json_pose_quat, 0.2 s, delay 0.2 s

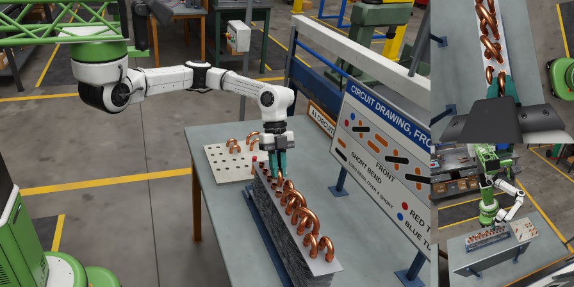R 800 -160 234, 0 -46 -89, -100 -1 0, 15. Base. Camera 425 -890 856, 20 81 -55, 97 -22 2
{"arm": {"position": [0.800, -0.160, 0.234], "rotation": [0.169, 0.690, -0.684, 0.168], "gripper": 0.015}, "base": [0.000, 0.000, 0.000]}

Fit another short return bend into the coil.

{"arm": {"position": [0.800, -0.165, 0.223], "rotation": [0.169, 0.689, -0.684, 0.169], "gripper": 0.000}}
